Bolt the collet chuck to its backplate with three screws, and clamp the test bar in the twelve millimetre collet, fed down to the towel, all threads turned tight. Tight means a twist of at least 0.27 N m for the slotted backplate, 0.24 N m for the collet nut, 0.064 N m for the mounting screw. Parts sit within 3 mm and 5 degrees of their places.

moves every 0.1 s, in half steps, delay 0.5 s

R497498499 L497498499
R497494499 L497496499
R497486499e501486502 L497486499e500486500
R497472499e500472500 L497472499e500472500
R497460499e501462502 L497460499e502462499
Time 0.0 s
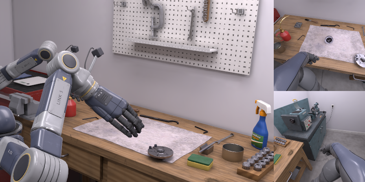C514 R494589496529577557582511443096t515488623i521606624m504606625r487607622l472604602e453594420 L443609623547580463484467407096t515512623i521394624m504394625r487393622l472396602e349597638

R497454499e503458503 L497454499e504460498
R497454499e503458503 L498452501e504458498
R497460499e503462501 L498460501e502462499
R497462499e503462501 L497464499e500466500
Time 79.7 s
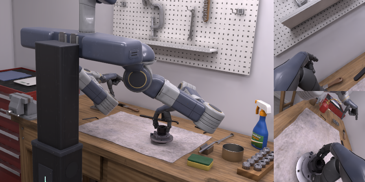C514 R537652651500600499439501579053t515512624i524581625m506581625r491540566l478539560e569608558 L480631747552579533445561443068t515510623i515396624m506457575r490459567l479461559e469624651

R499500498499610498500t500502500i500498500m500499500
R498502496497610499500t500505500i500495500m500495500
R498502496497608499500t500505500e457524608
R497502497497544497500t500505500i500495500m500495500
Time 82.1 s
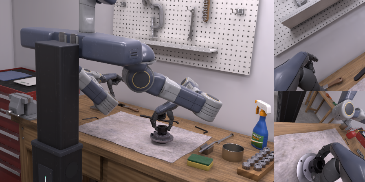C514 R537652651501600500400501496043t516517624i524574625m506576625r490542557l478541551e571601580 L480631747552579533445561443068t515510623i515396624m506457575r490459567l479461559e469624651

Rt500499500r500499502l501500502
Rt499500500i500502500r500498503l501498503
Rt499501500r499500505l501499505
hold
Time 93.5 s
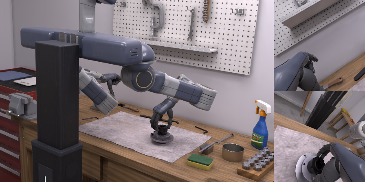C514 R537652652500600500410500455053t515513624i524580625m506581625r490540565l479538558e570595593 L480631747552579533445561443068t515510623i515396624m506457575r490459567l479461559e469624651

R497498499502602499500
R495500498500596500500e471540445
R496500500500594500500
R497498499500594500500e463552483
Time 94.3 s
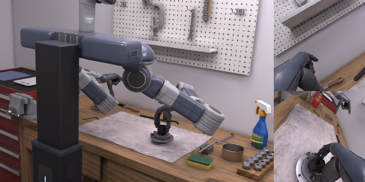C514 R537652651500600499452501588052t515513624i524580625m506581625r490540566l479539559e568608555 L480631747552578533445561443068t515510623i515396624m506457575r490459567l479461559e469624651

R497500499499610498500t500505500i500495500m500495500e454544601
R498502496497608499500
R498502496t500505500i500495500m500495500
R497502497497472497500t501507499i499498500e513492478
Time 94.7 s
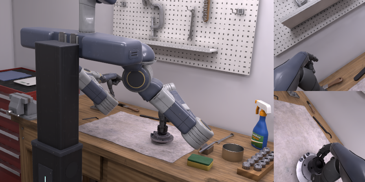C514 R537652652499600500524500597052t515513624i524580625m507581625r490540566l479539559e558622555 L480631747552579533445561443068t515510623i515396624m506457575r490459567l479461559e469624651

R498502496497412499500t502522496i499491499m499490498r500501498l500501498
R500500494498392501500t503536489i498484496m499483494r500500497l501500497e545464404
R500500496500390500500t501539487i498482496m500480493l501500497
R501502497500390500500t500538487i498480495m500479493r500500497l501500498e558430431
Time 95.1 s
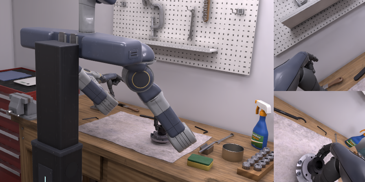C514 R538651652499600502588500548047t515515624i524577625m507577625r490540566l479539559e547632574 L480631747552579533445561443068t515510623i515396624m506457575r490459567l479461559e469624651

R501502497500394500500t499536489i498482496m500480494r500500497l500500498
R501502497500400500500t498531491i498485497m500483495l500500498
R504502498500404500500t497525494i499489498m500487497r499500497l500500498
R504500498500404500500t497519496i499492499m500490498l500501498
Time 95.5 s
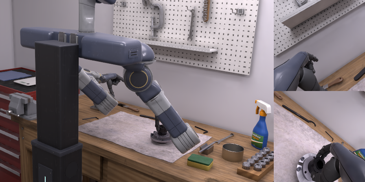C514 R537651652500600500557500582042t517518624i524575625m506576625r490540564l479539558e553628563 L480631747552578533445561443068t515510623i515396624m506457575r490459567l479461559e469624651

R503500501500404500500t496513497i499495499m500493498r500501497l500501498
R501502502501398502500t496510498i499496499m501493498r500501498l500501498
R501502502501392502500t496511498m501492498
R499500503500390500500t497518497i499493499m500490498r500502499l500501499
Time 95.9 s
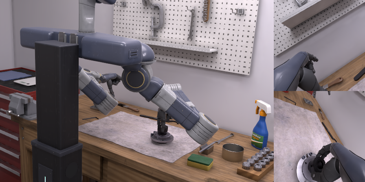C514 R537651651500600500481500598041t517518624i524574625m506576625r491540561l479539555e565612553 L480631747552578533445561443068t515510623i515396624m506457575r490459567l479461559e469624651

R499500503500390500500t498519497i499492499r500501500e503466613
R497500503498390501500t499507499i500497500m500496499
R497500503498394501500t500499500i500501500m500501500r500499500l500499501
R494500502501430502500t500498500i500502500m500502500r500499500e486476571
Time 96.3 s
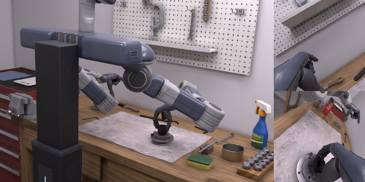C514 R537651651500600500420500560043t516517624i524574625m506576625r490541557l479540552e571605563 L480631747552578533445561443068t515510623i515396624m506457575r490459567l479461559e469624651

Rt499497500i500503500m500504500
R497496499500494500500t499497500i500503500
hold
Rt500499500i500502500r500500501
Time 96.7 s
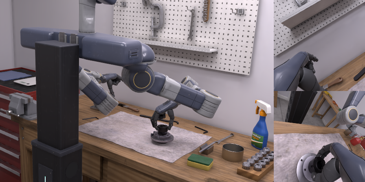C514 R538651651501600500402500482043t516517624i524574625m506576625r490542557l478541551e571598585 L480631747552579533445561443068t515510623i515396624m506457575r490459567l479461559e469624651

Rr500499502l501499503
Ri500502500r500501504
Rr500500504
Rt499501500l500500502
